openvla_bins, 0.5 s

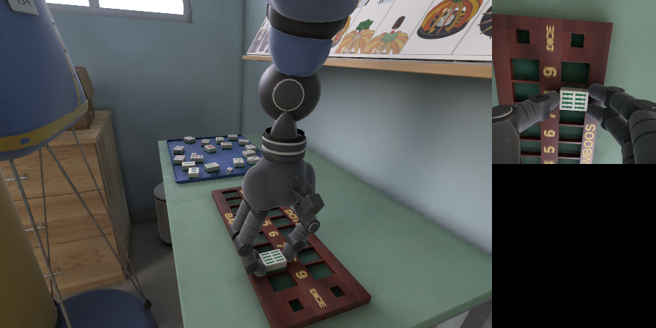R 45 150 416, -3 92 40, -94 11 -33, 37, tips 0 -31 177, 15 29 178, -15 29 178. Camera 1141, 3 -92 -40

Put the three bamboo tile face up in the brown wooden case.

128 128 128 128 128 128 85 128 123 128 128 134 128 128 134 128
